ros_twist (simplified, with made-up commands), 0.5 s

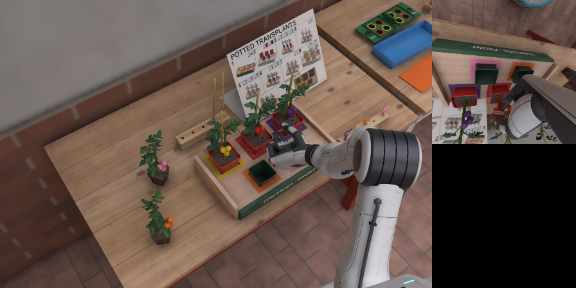R 681 -179 967, 99 -8 -12, -7 52 -85, 10, tips 22 43 176, 22 87 178, 9 62 94, -14 60 84, -31 57 76. Base. Camera -43 339 2119, 54 -22 -82, -37 -93 0

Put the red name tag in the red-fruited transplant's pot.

twist: {linear: {x: 0.043, y: 0.012, z: -0.011}, angular: {x: -0.01, y: -0.03, z: -0.02}}
gripper: {position: 0.000}
thumb: {thumb_x: 0.000, thumb_y: 0.000, thumb_z: 0.000}
index: {index_x: -0.001, index_y: 0.002, index_z: 0.000}
middle: {middle_x: 0.000, middle_y: 0.000, middle_z: 0.002}
ring: {ring_x: 0.000, ring_y: -0.002, ring_z: 0.003}
little: {little_x: 0.001, little_y: -0.001, little_z: 0.002}
cmd_vel: {linear: {x: 0.000, y: 0.000}, angular: {z: 0.000}}
